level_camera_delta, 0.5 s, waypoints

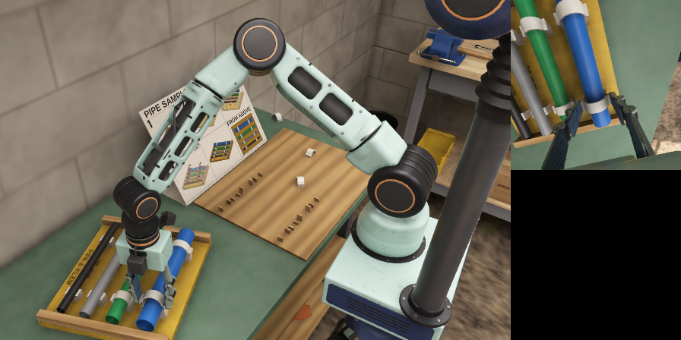R -204 863 663, 0 100 0, 98 0 -21, 60. Base. Camera 943, 1 61 79, 100 -2 0

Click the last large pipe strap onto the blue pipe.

R500518500501500500491
